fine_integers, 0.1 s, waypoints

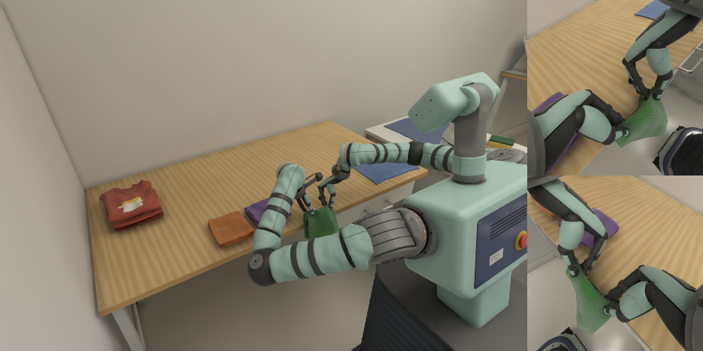R 457 104 826, -46 26 -85, 88 25 -40, 3, tips 10 26 104, 18 39 104, 7 43 105. L 457 178 827, -46 -28 -84, -88 25 40, 3, tips 15 -26 105, 19 -41 105, 3 -42 103. Base. Camera -200 691 1523, 74 -38 -55, -48 -88 -4
45721,10398,82585,-16464,-19999,1278,301,996,2550,10430,1795,3889,10442,736,4334,10462,45662,17773,82690,16462,-19849,-1144,311,1505,-2616,10485,1858,-4133,10529,330,-4242,10318,0,0,0

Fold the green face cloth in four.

51430,10102,81749,-16324,-19777,1464,0,1708,6136,8637,1364,1690,9111,455,3397,9938,51343,17489,81865,16514,-19667,-1286,0,1768,-6269,8612,1363,-1665,9055,367,-3615,9926,-3,11,-2
